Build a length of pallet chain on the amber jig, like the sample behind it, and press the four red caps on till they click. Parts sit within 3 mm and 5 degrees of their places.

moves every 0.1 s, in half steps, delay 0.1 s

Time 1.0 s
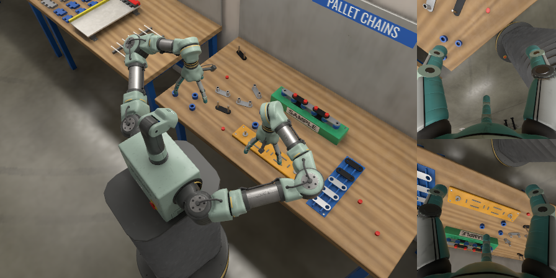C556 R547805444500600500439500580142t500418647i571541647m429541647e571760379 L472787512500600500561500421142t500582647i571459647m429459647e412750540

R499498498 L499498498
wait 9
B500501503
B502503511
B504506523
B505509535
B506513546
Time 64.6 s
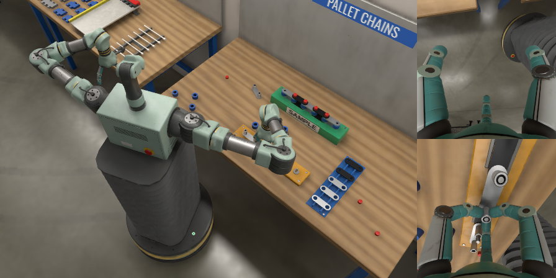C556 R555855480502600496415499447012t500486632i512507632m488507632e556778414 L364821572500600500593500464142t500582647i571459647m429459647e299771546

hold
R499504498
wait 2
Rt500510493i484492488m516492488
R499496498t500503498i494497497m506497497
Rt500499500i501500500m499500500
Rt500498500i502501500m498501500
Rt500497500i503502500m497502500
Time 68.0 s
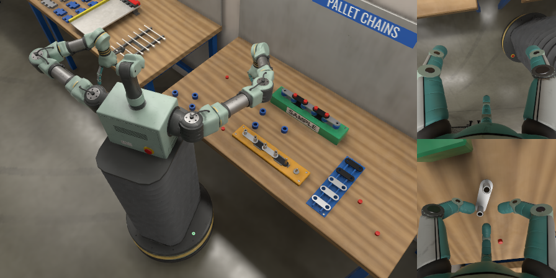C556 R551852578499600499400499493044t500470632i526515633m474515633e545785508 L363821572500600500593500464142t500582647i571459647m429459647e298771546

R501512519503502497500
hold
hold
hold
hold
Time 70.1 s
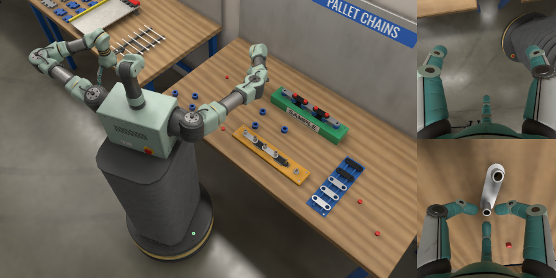C556 R550860584500600500400500494034t500475632i521512633m478513633e538789515 L363821572500600500593500464142t500582647i571459647m429459647e298771546

R499516496t500503500i496498500m504497500
Rt500503500i496498500m504498500
Rt500503500i496497500m504498500
Rt500504500i496497500m505498500
Rt500504500i496497500m504498500
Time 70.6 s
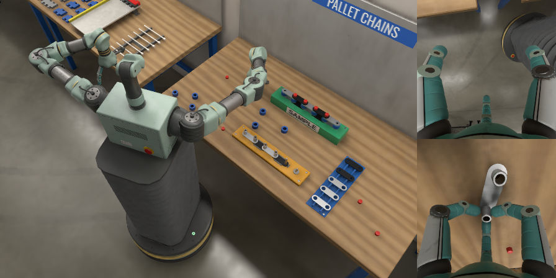C556 R550864584499600500400500493020t500480632i514508633m484509633e538792515 L363821572500600500593500464142t500582647i571459647m429459647e298771546

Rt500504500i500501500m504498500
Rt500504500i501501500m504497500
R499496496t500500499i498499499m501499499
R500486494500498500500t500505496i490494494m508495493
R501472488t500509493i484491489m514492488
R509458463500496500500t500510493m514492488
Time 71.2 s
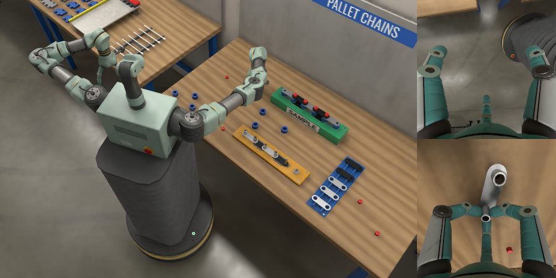C556 R550864584499600500400500493015t500483633i513507633m488507633e538792514 L363821572500600500593500464142t500582647i571459647m429459647e298771546

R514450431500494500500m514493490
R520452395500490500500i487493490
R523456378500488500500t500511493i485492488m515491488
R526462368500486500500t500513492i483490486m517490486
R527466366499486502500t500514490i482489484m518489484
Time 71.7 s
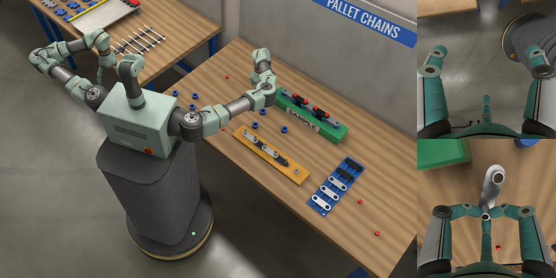C556 R553855569500600501401500488012t500484632i511506632m488506632e551786498 L363821572500600500593500464142t500582647i571459647m429459647e298771546

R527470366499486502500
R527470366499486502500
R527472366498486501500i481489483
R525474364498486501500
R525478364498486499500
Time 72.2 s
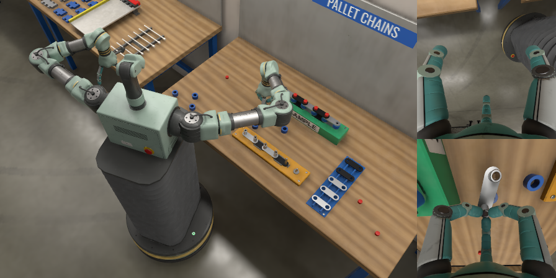C556 R559849540500600501403500477012t500484632i511506633m489506631e562781469 L363821572500600500593500464142t500582647i571459647m429459647e298771546

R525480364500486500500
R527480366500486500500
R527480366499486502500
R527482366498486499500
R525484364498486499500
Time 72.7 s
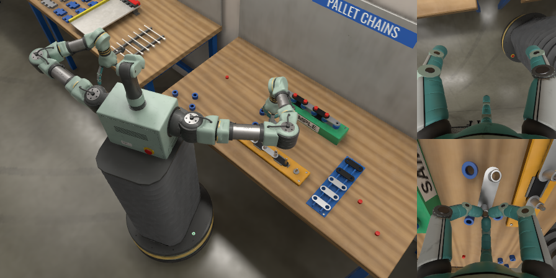C556 R566845510500600501406500467011t500484632i511506633m489506631e563779440 L364821572500600500593500464142t500582647i571459647m429459647e298771546

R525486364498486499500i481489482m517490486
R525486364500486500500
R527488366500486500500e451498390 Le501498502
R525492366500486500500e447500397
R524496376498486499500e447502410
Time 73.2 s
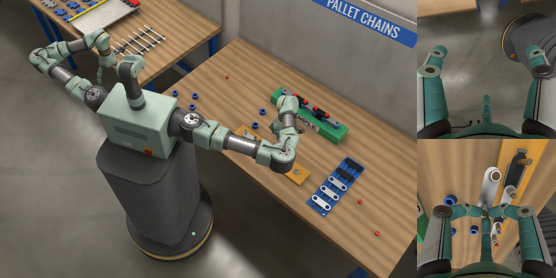C556 R571842484500600501409500458011t500484632i511506633m489506631e555777412 L364821572500600500593500464142t500582647i571459647m429459647e299771546

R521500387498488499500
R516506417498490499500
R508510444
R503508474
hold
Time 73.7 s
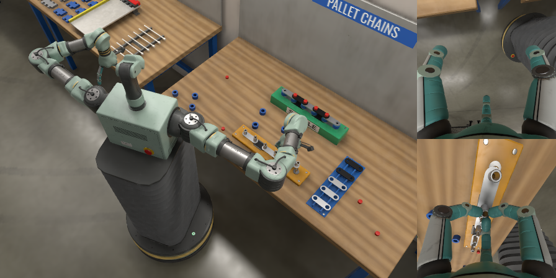C556 R576843460499600500414500450011t500484632i511506633m489506631e545776396 L364820572500600500593500464142t500582647i571459647m429459647e299770546

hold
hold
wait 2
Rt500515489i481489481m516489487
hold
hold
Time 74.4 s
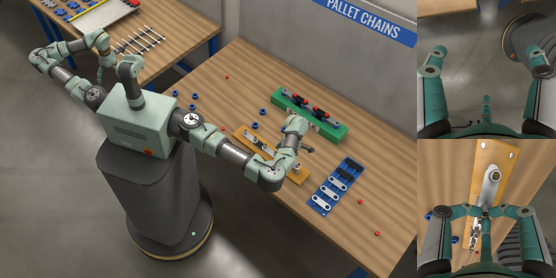C556 R577843458500600500414500449012t500484632i511506633m489506631e544776396 L363821572500600500593500464142t500582647i571459647m429459647e299770546

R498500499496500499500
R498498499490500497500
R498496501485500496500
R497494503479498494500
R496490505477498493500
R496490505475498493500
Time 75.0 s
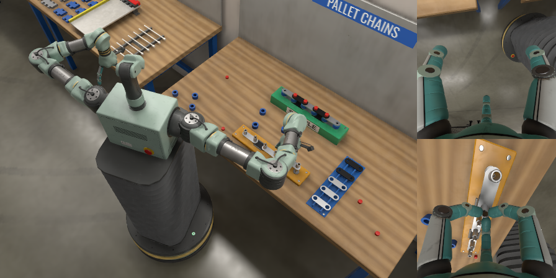C556 R577843458502600493414498449011t500484632i511506633m489506631e547775399 L364821572500600500593500464142t500582647i571459647m429459647e299770546

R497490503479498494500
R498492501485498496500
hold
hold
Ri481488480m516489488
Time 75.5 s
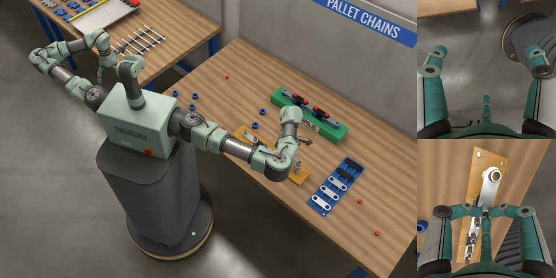C556 R577842458506598479415494448011t500484632i511506633m489506631e551773405 L364821572500600500593500464142t500582647i571459647m429459647e299770546

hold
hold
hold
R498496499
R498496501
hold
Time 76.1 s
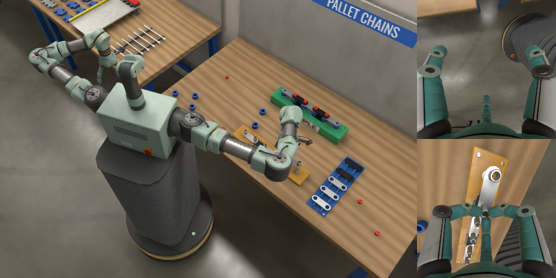C556 R577842458506598479415494448011t500484632i511506633m489506632e551773405 L364821572500600500593500464142t500582647i571459647m429459647e299770546

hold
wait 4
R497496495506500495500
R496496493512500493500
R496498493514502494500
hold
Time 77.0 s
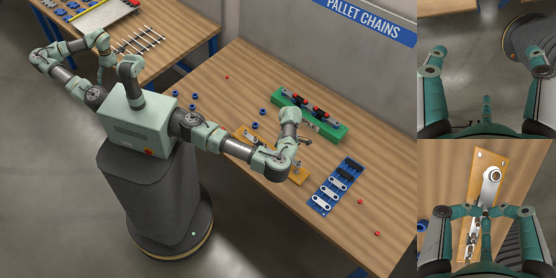C556 R577842458508598481415497448011t500484632i511506633m489506632e549773403 L364821572500600500593500464142t500582647i571459647m429459647e299770546

R499502498504500499500
R498504499
R499506498t499515488m515489488
R499506498
R499508498
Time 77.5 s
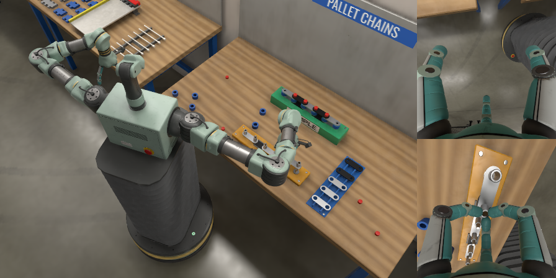C556 R576843458509599486414500448011t500484632i511506633m489506632e548774401 L364821572500600500593500464142t500582647i571459647m429459647e299770546

R499512498
R498514499
R498514499
R498510499
hold
